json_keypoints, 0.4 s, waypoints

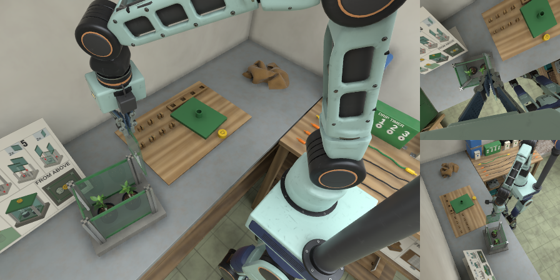R 448 247 382, 17 -4 -99, -20 -98 1, 3. Base. Camera 35 426 869, 39 -48 -78, -73 -69 6
{"arm": {"points": [428.0, 251.9, 500.7, 450.2, 258.4, 382.4, 445.7, 236.1, 382.5]}, "base": [0.0, 0.0, 0.000]}

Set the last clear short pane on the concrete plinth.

{"arm": {"points": [419.2, 262.8, 367.8, 440.4, 268.5, 249.4, 436.3, 248.9, 249.4]}, "base": [-0.1, 0.2, 0.000]}
